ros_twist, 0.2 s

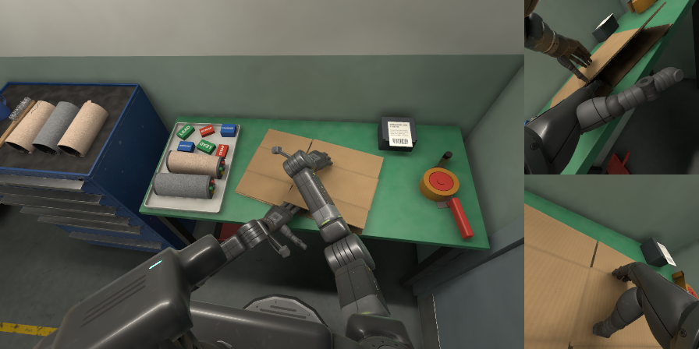R 618 -86 26, 3 -1 -100, 87 -50 3, 96, tips 16 -11 122, 21 106 124, 4 107 125, -13 107 122, -28 104 102. L 408 -11 -21, 13 -7 -99, -86 48 -15, 96, tips 123 -15 40, 27 -142 98, 0 -156 100, -17 -141 102, -17 -40 55. Base. Camera 32 -105 945, 51 19 -84, 17 -98 -12

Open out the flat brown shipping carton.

right_twist: {linear: {x: 0.000, y: 0.000, z: 0.000}, angular: {x: 0.00, y: 0.00, z: 0.00}}
right_gripper: {position: 0.087}
right_thumb: {thumb_x: -0.007, thumb_y: 0.001, thumb_z: -0.001}
right_index: {index_x: 0.000, index_y: 0.000, index_z: 0.000}
right_middle: {middle_x: 0.000, middle_y: 0.000, middle_z: 0.000}
right_ring: {ring_x: 0.000, ring_y: 0.000, ring_z: 0.000}
right_little: {little_x: 0.000, little_y: 0.000, little_z: 0.000}
left_twist: {linear: {x: -0.005, y: 0.005, z: -0.023}, angular: {x: 0.11, y: 0.21, z: -0.01}}
left_gripper: {position: 0.096}
left_thumb: {thumb_x: 0.000, thumb_y: 0.000, thumb_z: 0.000}
left_index: {index_x: 0.000, index_y: 0.000, index_z: 0.000}
left_middle: {middle_x: 0.038, middle_y: -0.006, middle_z: -0.013}
left_ring: {ring_x: 0.000, ring_y: -0.004, ring_z: -0.008}
left_little: {little_x: 0.000, little_y: 0.000, little_z: 0.000}
cmd_vel: {linear: {x: 0.000, y: 0.000}, angular: {z: 0.00}}
